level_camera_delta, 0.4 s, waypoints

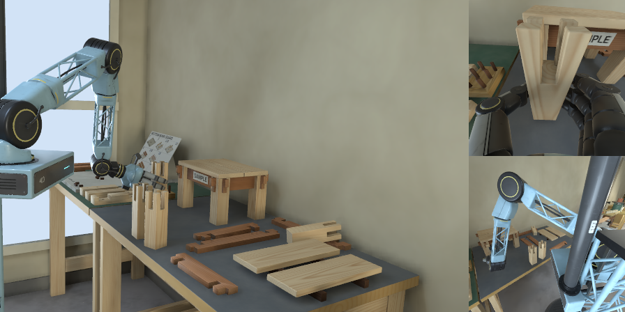R -325 444 1974, 77 39 50, 54 -1 -84, 51, tips 0 -38 175, 30 36 178, 0 36 178, -30 36 178. Base. Camera 565, 1 15 99, 100 -5 0

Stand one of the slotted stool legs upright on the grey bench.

R499512502500499500486t500527492i500484497m500485497r500484497 B500500500
